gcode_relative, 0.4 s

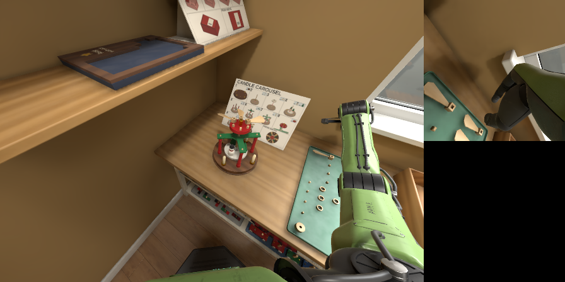R 522 -674 173, -32 -39 -86, 77 -64 0, 13, tips 15 27 124, 15 67 126, 6 44 74, -10 40 65. Base. Camera 131 -8 642, 68 -6 -73, -9 -100 0

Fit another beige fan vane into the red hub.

G91 G1 X0.2 Y0.7 Z0.4 A0.0 B0.0 C0.0 S12.8
M100 (base) 28.7 -0.4 -2.0
